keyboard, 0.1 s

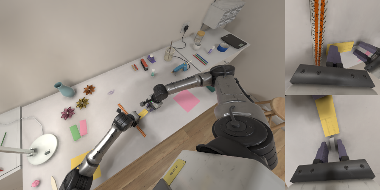R 59 651 235, -27 94 -21, -61 0 79, 29. L -40 652 158, 34 88 32, 65 -47 60, 0. Base. Camera 672, 0 89 46, 100 0 0

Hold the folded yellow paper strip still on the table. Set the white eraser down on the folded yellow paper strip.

R> x29 L> f2
